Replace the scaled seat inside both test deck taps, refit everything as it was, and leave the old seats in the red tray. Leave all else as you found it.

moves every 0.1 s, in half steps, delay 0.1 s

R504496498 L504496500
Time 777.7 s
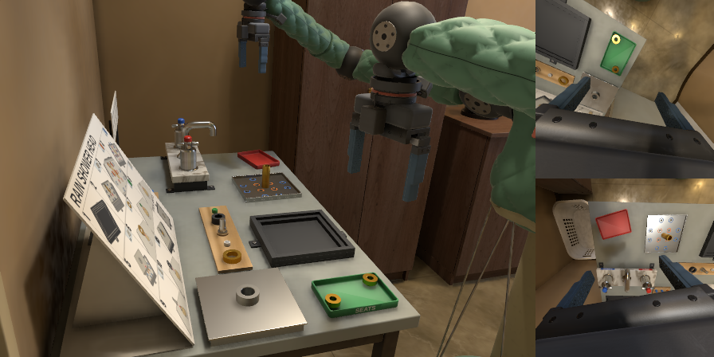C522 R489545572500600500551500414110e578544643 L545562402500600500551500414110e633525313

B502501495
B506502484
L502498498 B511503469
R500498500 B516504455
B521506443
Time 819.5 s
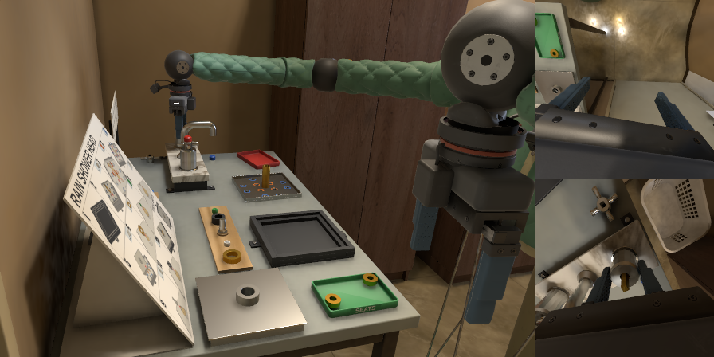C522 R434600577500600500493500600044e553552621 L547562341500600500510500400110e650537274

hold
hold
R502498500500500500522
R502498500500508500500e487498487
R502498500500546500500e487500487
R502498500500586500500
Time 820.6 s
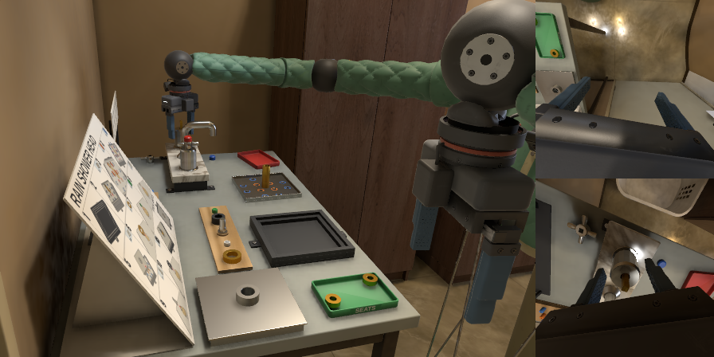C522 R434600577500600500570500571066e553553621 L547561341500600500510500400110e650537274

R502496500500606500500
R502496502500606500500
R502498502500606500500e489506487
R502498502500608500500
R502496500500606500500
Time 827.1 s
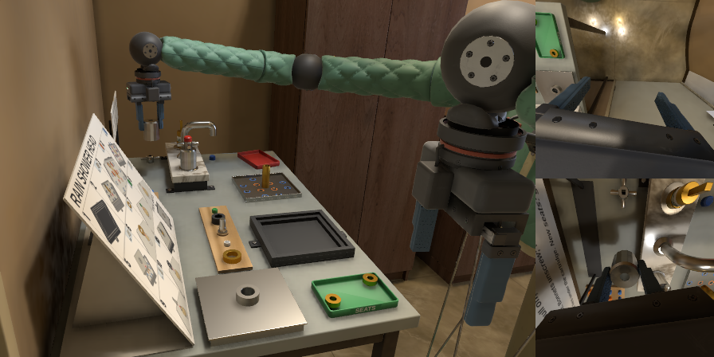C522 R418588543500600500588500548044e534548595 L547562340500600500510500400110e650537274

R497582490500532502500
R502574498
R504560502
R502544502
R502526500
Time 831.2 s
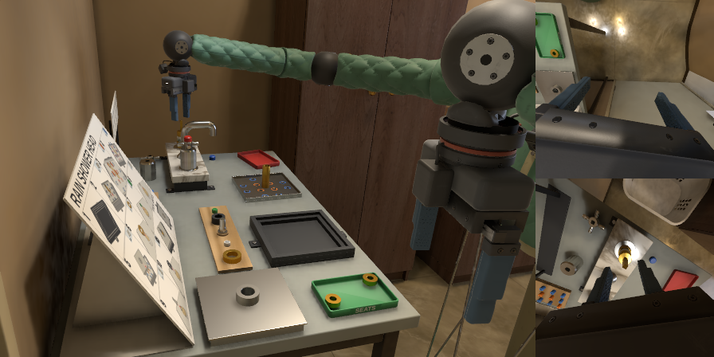C522 R434587577500600500549500587044e553547621 L547562341500600500510500400110e650537274

R502548500
R502536500
R502520500
R502508500
hold
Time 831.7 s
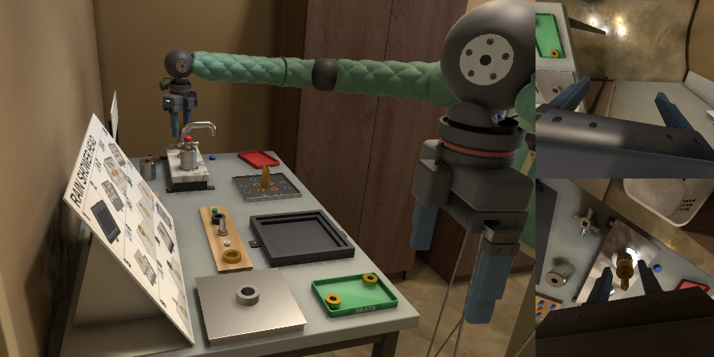C522 R434599577500600500549500587044e553552621 L547562341500600500510500400110e650537274

R502498500
hold
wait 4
R504496498
hold
R502498500
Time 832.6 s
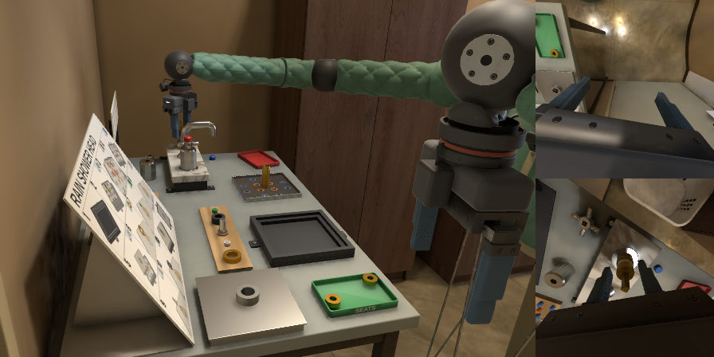C522 R434600577500600500549500587044e553553621 L547562341500600500510500400110e650537274

hold
R502498502500500500460
R502496502500500500460
R502496500500500500460
R502498500500500500473
hold
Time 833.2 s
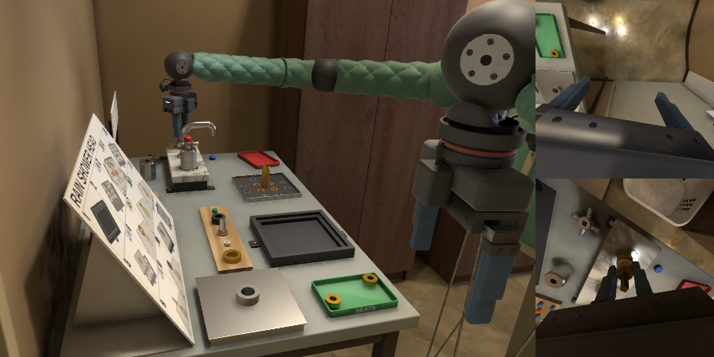C522 R434600577500600500549500587026e553553621 L547561341500600500510500400110e650537274

hold
R502494500
R502484500
R502470500
R502454500
R504452500
R504462500
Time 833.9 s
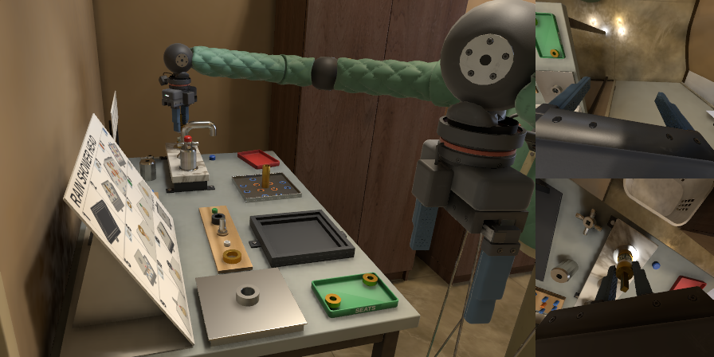C522 R434594577500600500549500587026e553551621 L547561341500600500510500400110e650537274

R502474502
hold
hold
R502498500
hold
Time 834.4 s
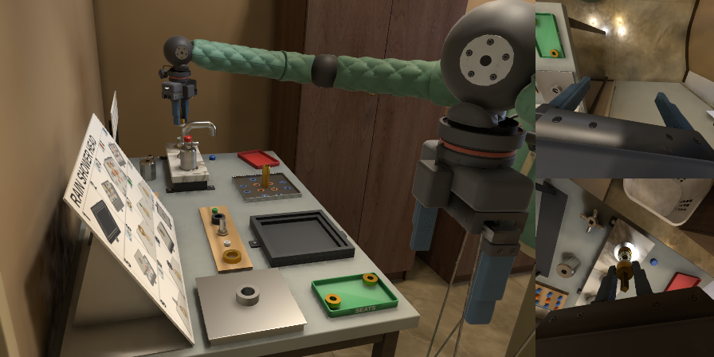C522 R434590577500600500549500587026e553549621 L547562341500600500510500400110e650537274

R500498498e485496485
R495504492
R483510483
R468520470
R457530457
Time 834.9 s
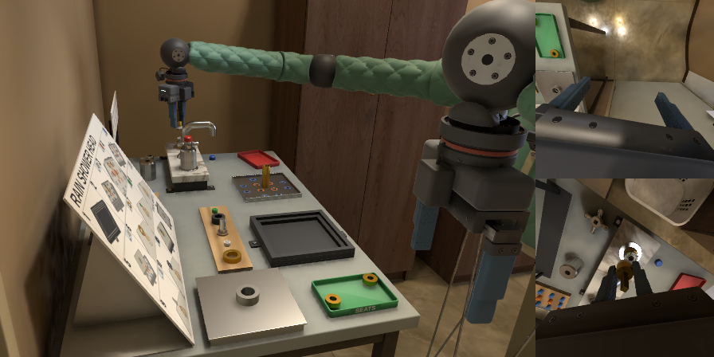C522 R431592574500600500549500587026e551549619 L547561341500600500510500400110e650537274

R446540444
R442550440
R451554451500500502500
R462556461
R477554478e468522446
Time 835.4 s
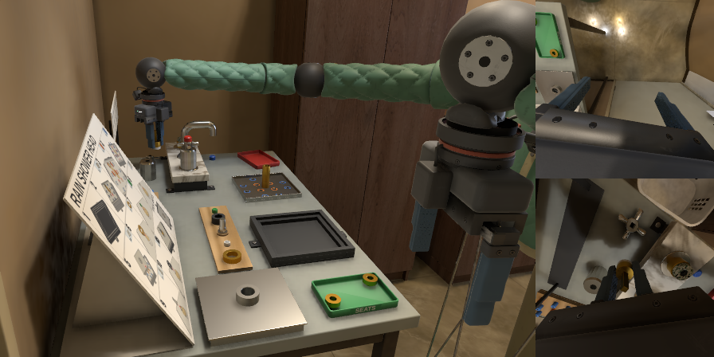C522 R417606560501600500549500587026e538554602 L547562340500600500510500400110e650537274

R489552489e479522458
R496544496e486522469
R502534500
R502520502
R502510502
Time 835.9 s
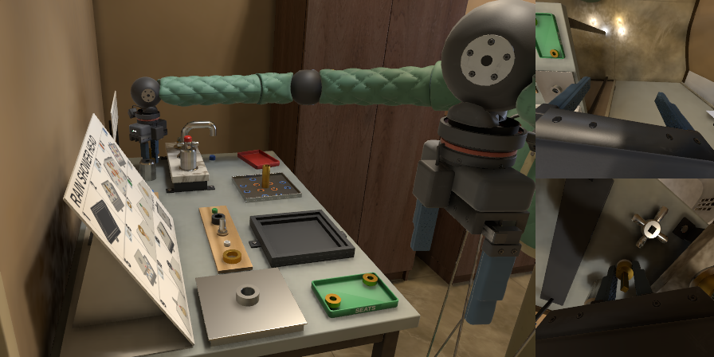C522 R414618557500600500549500587026e536559596 L547562341500600500510500400110e651537274

R504502502
hold
hold
R502498502
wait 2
R502500502
hold
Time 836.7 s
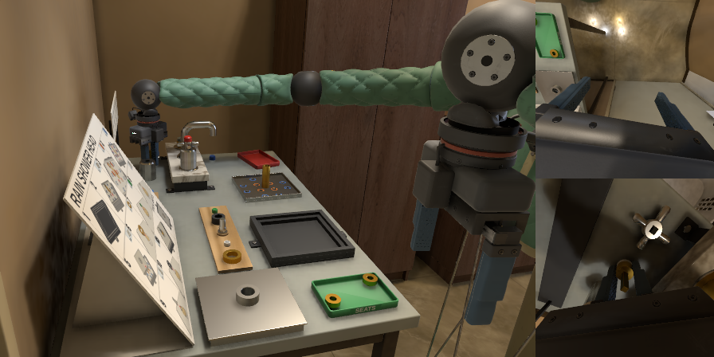C522 R414619557500600500549500587026e536560596 L547562340500600500510500400110e650537274

hold
R502500502500500500518
hold
hold
hold
R504492502
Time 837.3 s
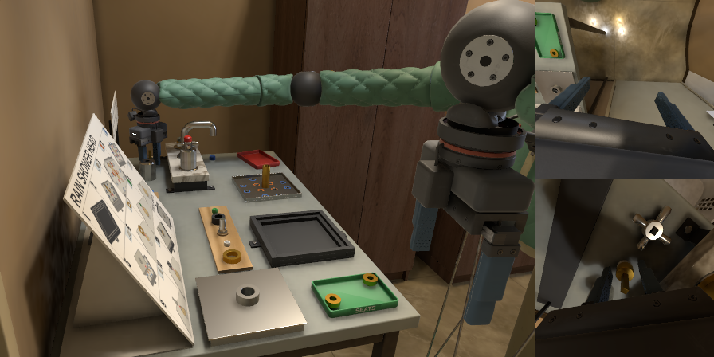C522 R414619557500600500549500587044e535560595 L547562341500600500510500400110e650537274

R504480502
R502468502
R502456502
R502450502
R502446502
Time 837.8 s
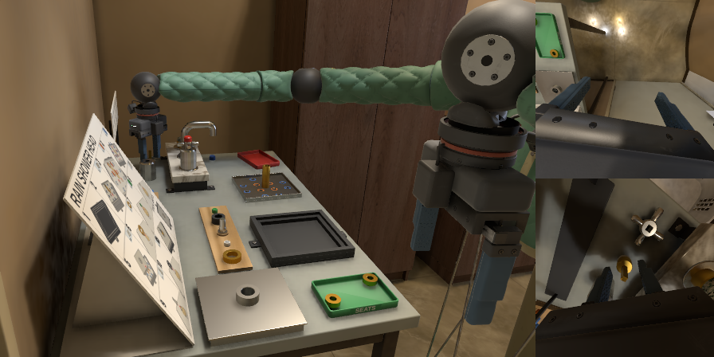C522 R414612557500600500549500587044e536557596 L547562340500600500510500400110e651537274

R506448504500500500497
R511454511
R521458521e503482508
R534466532
R549474547
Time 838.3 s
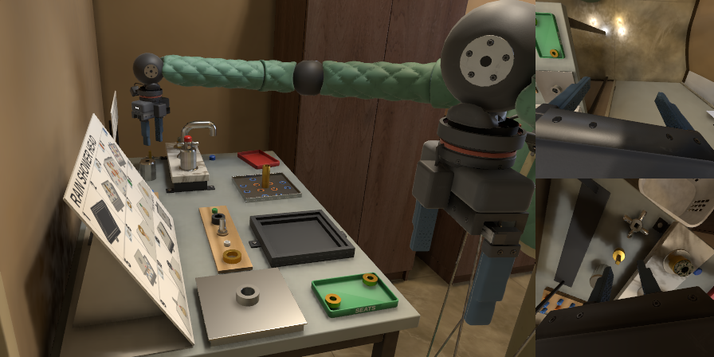C522 R417600560500600500549500587041e537552600 L547562340500600500510500400110e650537274

R560484558
R562490562
R555498554
R541504539
R526508526
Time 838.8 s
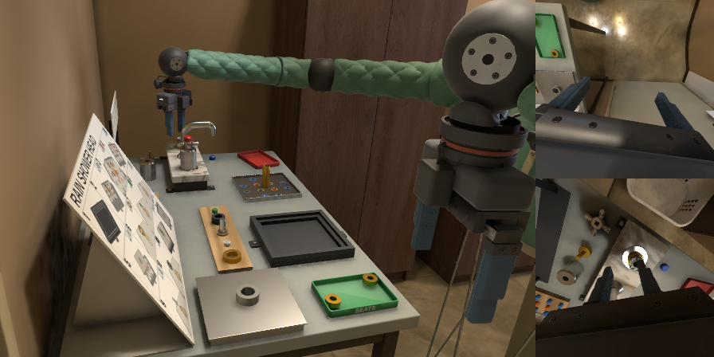C522 R431597574500600500549500587041e550552617 L548561341500600500510500400110e651537274

R515512515
R508516507
R504518500e491504489
R504516500
R502510500
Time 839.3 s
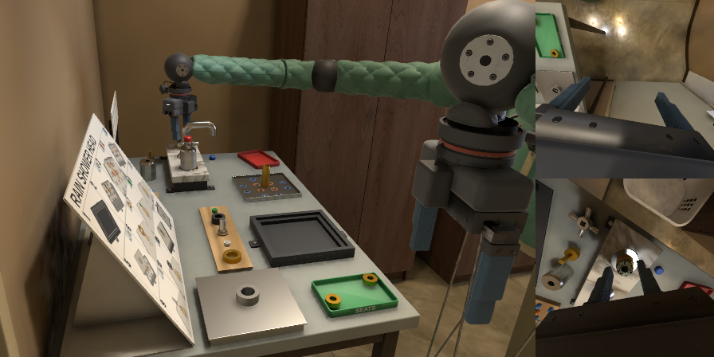C522 R434602577500600500549500587041e553553621 L547562341500600500510500400110e650537274

hold
R502498500
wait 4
R502496500
hold
hold
R502496500500500500460
hold
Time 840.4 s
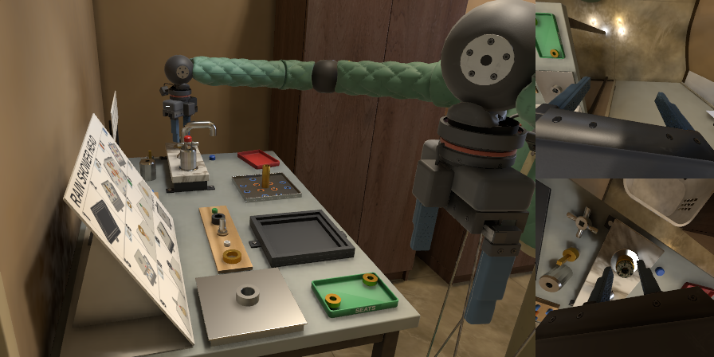C522 R434603577500600500549500587041e554553621 L547562341500600500510500400110e650537274

hold
R502498500
hold
R502492500
R502482500
R502470500
R504460500
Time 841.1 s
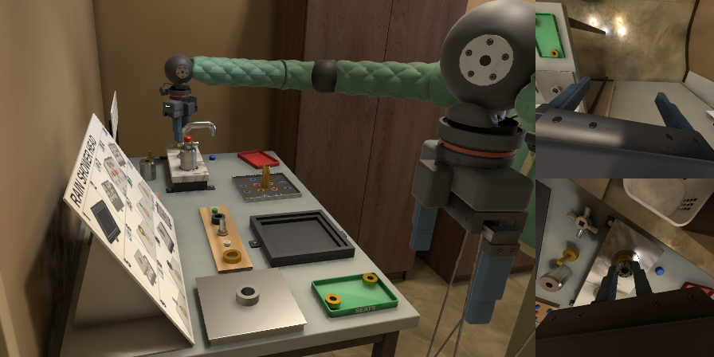C522 R434603577500600500549500587026e553553621 L547562341500600500510500400110e650537274

R514462501
R524474502
R540480503
R560486504
R580492505
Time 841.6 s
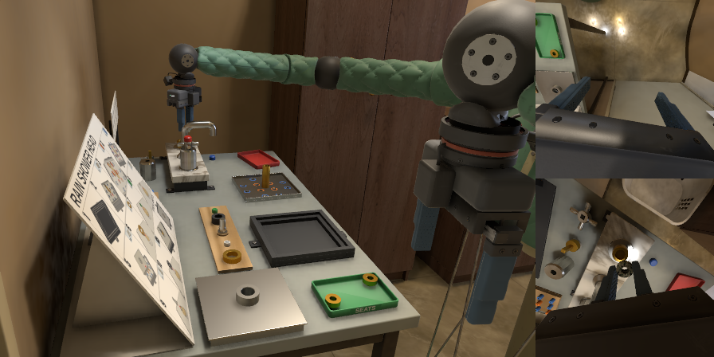C522 R439595577500600500549500587026e557551625 L547562340500600500510500400110e650537274

R596496506e559498550
R604502507
R606506505
R604514503
R600518505
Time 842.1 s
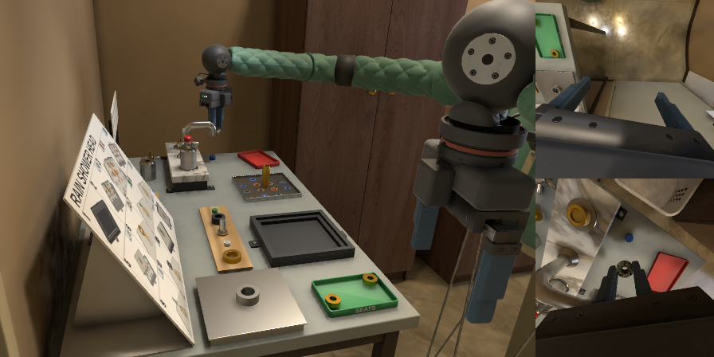C522 R464595579499600500549500587026e575551640 L548561341500600500510500400110e650537274

R602524505
R602526505e568492537
R592530504
R574530503
R554534502
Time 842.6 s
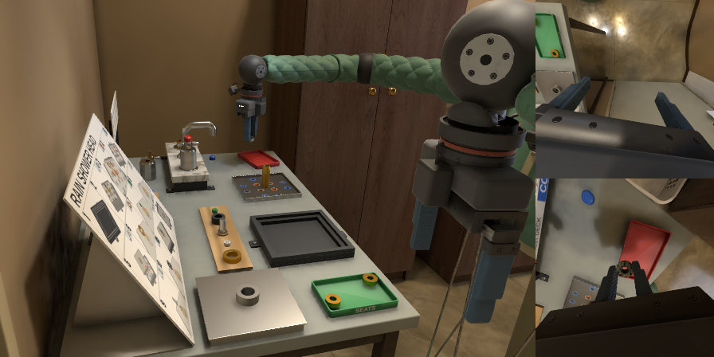C522 R491602580499600500549500587026e595549652 L547561341500600500510500400110e650537274

R534532502
R516530501
R506526500
R502520500
R502514500
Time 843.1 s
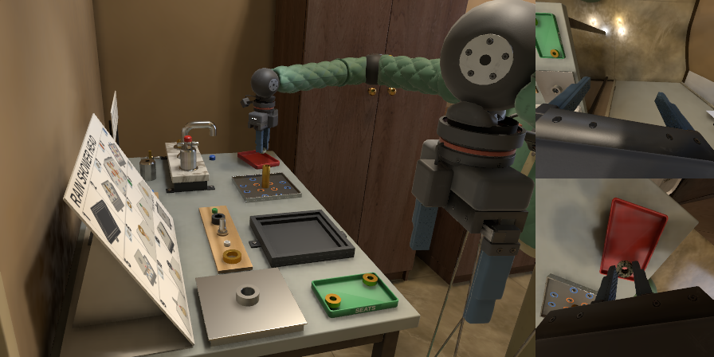C522 R499611580500600500549500587026e601550655 L547562341500600500510500400110e650537274

R502508500
hold
hold
R502504500
R502512500
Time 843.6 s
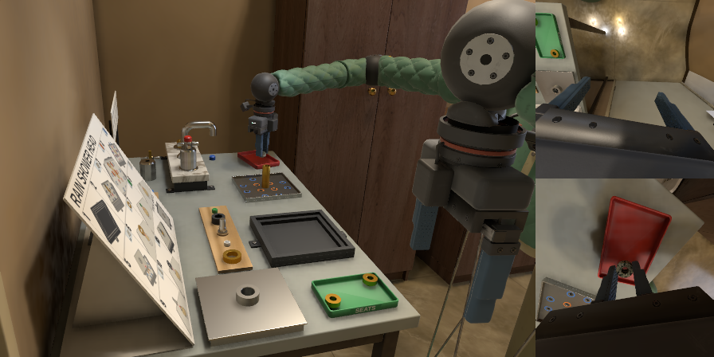C522 R499614581500600500549500587026e601551655 L547561341500600500510500400110e650537274

R502520500
R502522500
R502516500
R502506500
R502502500
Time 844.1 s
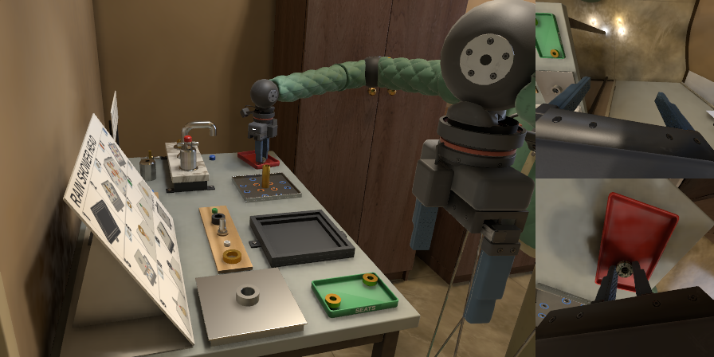C522 R499619581500600500549500587026e601552654 L547561341500600500510500400110e650537274

hold
hold
hold
R502502500500500500512
hold
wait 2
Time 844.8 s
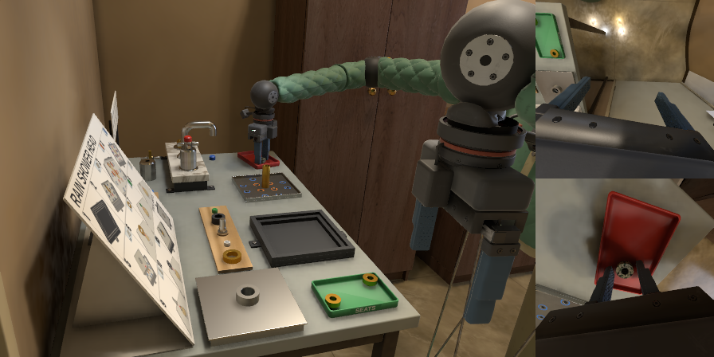C522 R499620580500600500549500587038e601552654 L547562341500600500510500400110e650537274

R502488500
R502476500
R502464500
R502452500
R502442500
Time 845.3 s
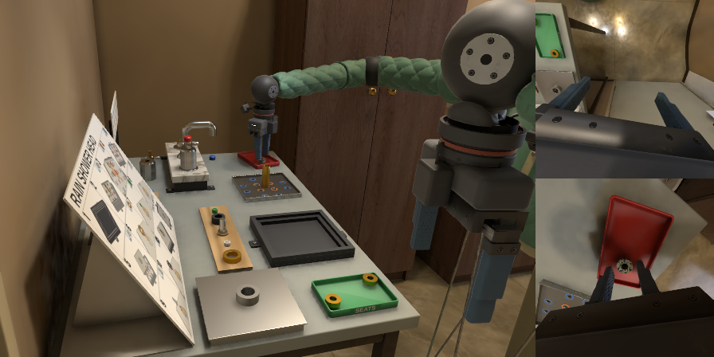C522 R499614581500600500549500587038e601552654 L547561341500600500510500400110e650537274

R502438500
R502436494500496500504
R507436484500492500500e484484495
R512440467500488500500
R517440449500486500500
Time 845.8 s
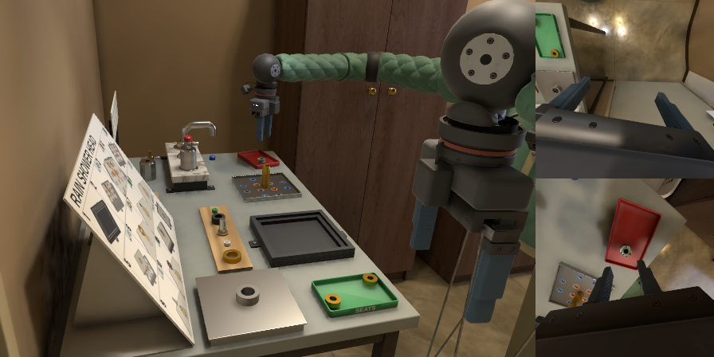C522 R500598578500600500546500589042e601548655 L547561341500600500510500400110e650537274

R527448426500486500500
R532450406500486500500
R537456392500486500500
R538462388500486500500
R540466380498486500500e423500459
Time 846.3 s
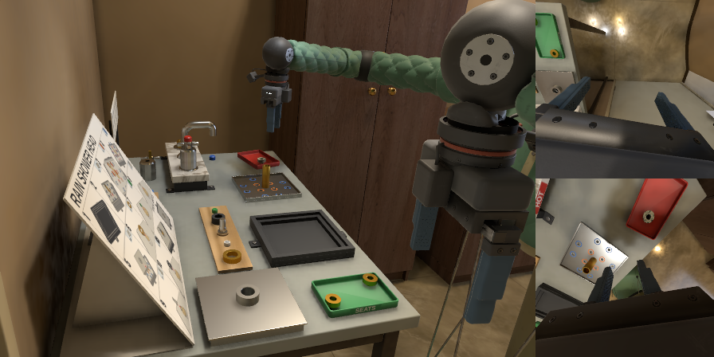C522 R508585554499600500533500594042e591547650 L547562341500600500510500400110e650537274

R542470381498486500500e419498452 Le492494501
R542472383500486500500e414500444
R540476382500488500500e410500438
R542484383498488498500e408504430
R542486383498486498500
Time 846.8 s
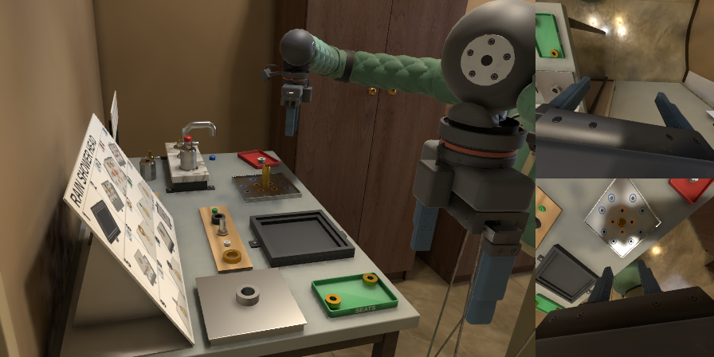C522 R519578522499600500521500598042e570546637 L547562341500600500510500400110e650536274

R540492384500486500500
R540494384500486500500
R540498386498486500500e416506406
R540502386498486500500e420500400
R542508385498486500500
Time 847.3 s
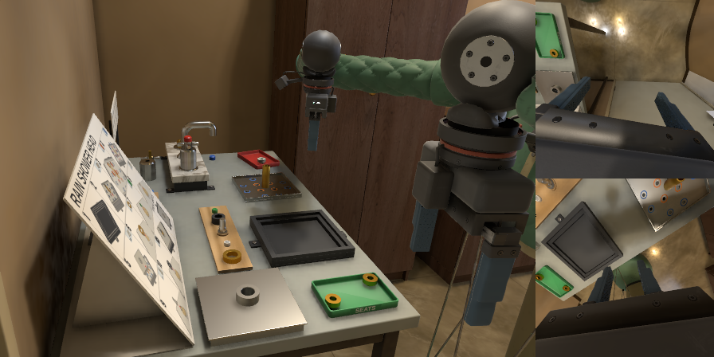C522 R530577489500600500508500600042e547547614 L547562340500600500510500400110e650536274

R542512385500486500500
R540518384500486500500
R540520382498488500500
R542524383498488500500
R540528386498486500500e456518375
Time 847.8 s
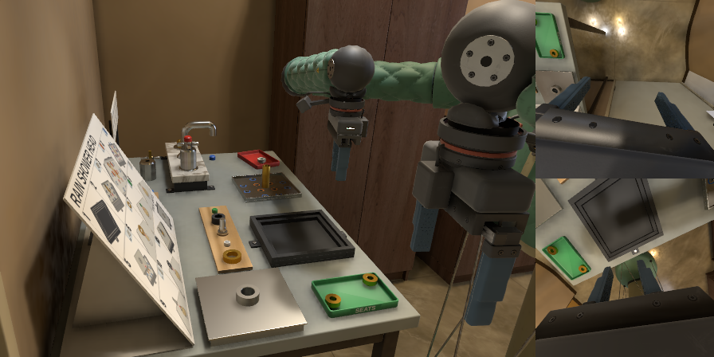C522 R541582456500600500495500600042e528549582 L547562340500600500510500400110e650536274

R540532386498486500500e462518375
R537536396498486500500
R534542408500486500500
R527544424500486502500
R517548449498488502500
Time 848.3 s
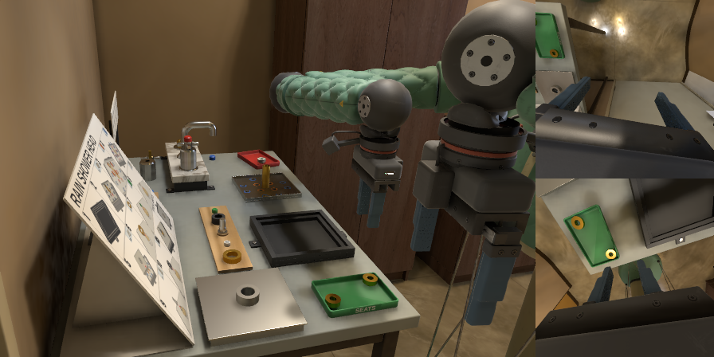C522 R551593427500600501481499598042e519555549 L547562340500600500510500400110e650536274

R512554471498486500500
R507556486498490500500
R504556496
R502548500
R502536502
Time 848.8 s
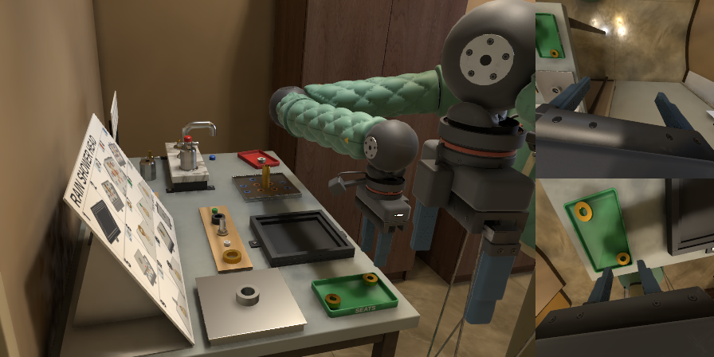C522 R553608421500600500474500596042e519563541 L547562341500600500510500400110e650536274

R504520502
hold
R502498502
hold
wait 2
R502506498
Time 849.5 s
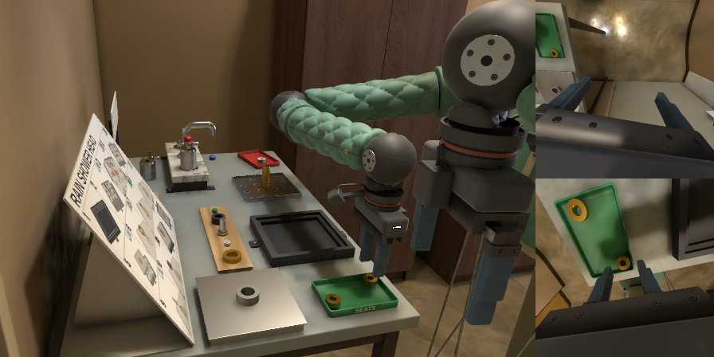C522 R553612421500600500474500596042e520567542 L547562340500600500510500400110e650536274

R502514496
R502520496
R502520500
R502518502
R502512502
